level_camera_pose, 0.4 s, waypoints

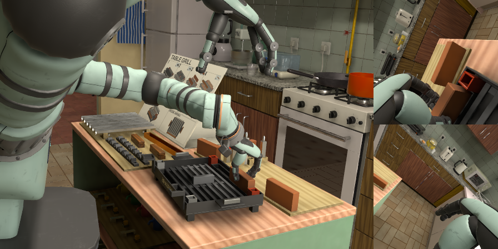R 74 88 645, 0 100 0, 97 0 25, 81, tips 13 -10 103, 18 89 104, 3 90 105. L 155 399 994, -9 96 25, -95 0 -32, 15, tips 13 -23 105, 17 -52 105, 4 -51 105. Base. Camera 1340, 1 27 96, 100 -4 0
R518522411500600500597500525081t500500500i500500500m500500500 L539600498491596525405500468015t500500500i500500500m500500500 B500500500

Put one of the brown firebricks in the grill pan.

L539600499491596525405500468023t500505500i500495500m500495500
